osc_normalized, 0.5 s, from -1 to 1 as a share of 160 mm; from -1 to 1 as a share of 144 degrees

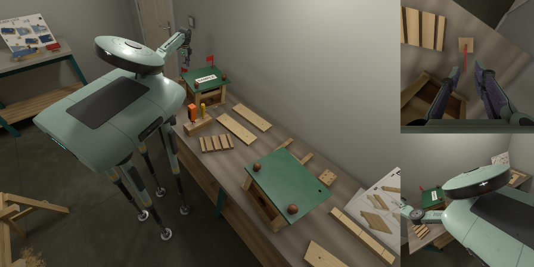R 805 284 172, -1 4 -100, 98 18 0, 30. Base. Camera -284 -581 957, 54 36 -76, 55 -83 0

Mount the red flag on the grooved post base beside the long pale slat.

[-0.024, 0.033, -0.170, 0.000, 0.000, 0.000, 0.50, 0.000, 0.000, 0.000]
